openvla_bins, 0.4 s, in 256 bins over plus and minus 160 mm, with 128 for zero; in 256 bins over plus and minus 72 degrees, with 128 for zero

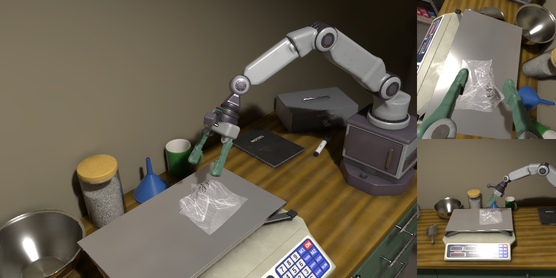R -8 65 1002, -39 92 8, -69 -35 63, 70. Camera 844, -4 -85 -52

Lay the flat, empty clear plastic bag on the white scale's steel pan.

133 134 130 128 129 127 149
